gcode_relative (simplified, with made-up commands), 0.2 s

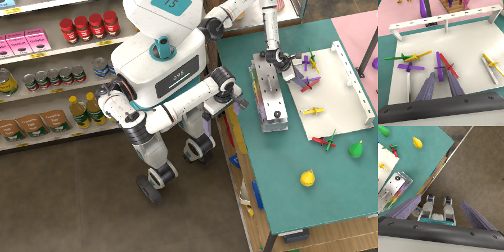R 373 14 367, 0 0 -100, 0 -100 0, 128. L 309 579 26, 34 49 -80, 83 -55 2, 38. Base. Camera 964 -540 1728, -42 29 -86, 64 76 -6

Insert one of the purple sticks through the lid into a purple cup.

T2 G91 G1 X0.0 Y0.0 Z0.0 A0.0 B0.0 C0.0 S9.2
